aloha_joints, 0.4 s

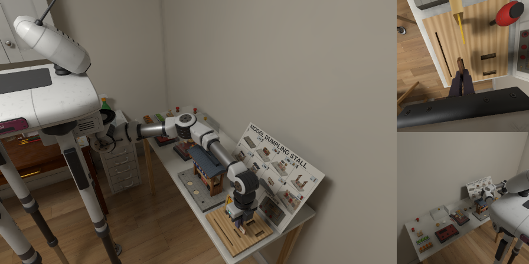R joints 23 99 99 71 78 84 0, 575 -531 80, 0 0 -100, 100 -4 0, 5. Torso joints 600. Base. Camera 156 -895 862, 44 70 -56, 85 -53 1
[0.400, 1.730, 1.734, 1.234, 1.367, 1.471, -0.003, 0.04, 0.600, 0.000, 0.000, 0.000]

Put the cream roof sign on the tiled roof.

[0.330, 1.856, 1.641, 1.279, 1.278, 1.588, 0.008, 0.00, 0.600, 0.000, 0.000, 0.000]
